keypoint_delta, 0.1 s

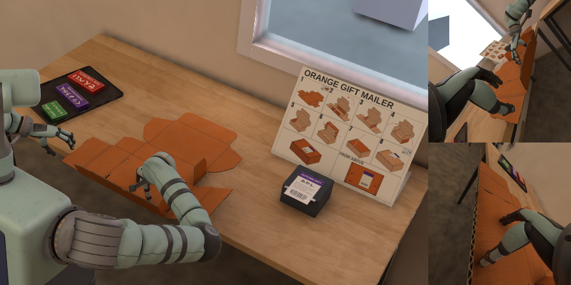R -129 1308 1289, -1 100 1, -38 -1 92, 81, tips 13 -10 103, 18 88 105, 4 90 105. L -384 1246 1386, 43 90 6, -90 43 -12, 50, tips 12 -8 105, 18 -71 106, 3 -71 105. Base. Camera 1323, 4 65 76, 100 -6 0

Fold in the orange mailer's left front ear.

R501510499499500501500499502t500500500i500501500m500500500 L502500499499501500499501500t500500500i500501500m500501500 B500500500
